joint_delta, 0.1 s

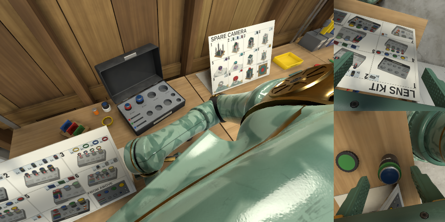R joints 33 29 -78 133 89 -137 70, 211 -89 908, 0 0 -100, -94 33 0, 66. L joints 79 62 -66 127 139 -131 94, 363 267 1127, 0 1 -100, 30 95 1, 110. Torso joints 419. Base. Head -42 55. Camera 94 -49 1445, 43 -38 -82, -67 -74 0

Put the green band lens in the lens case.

R461485508444414557418500 L501499499501501500502500 E501500
